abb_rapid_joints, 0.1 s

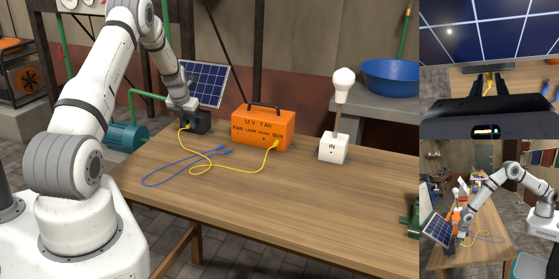R joints -49 55 82 -11 23 23, 533 523 49, 28 20 -94, 58 -81 0, 27. Torso joints 538. Base. Camera 26 -651 675, 40 78 -48, 89 -46 -2
MoveAbsJ [-49.3,55.3,81.9,-11.3,23.5,23.1], vmax, fine, tool0;
g_MoveTo 26.5;
Set_torso [537.7];
Set_base [0.0,0.0,0.0];

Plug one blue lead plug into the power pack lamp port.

MoveAbsJ [-49.2,51.1,87.0,-12.5,22.8,25.4], vmax, fine, tool0;
Set_base [-0.1,0.0,0.0];
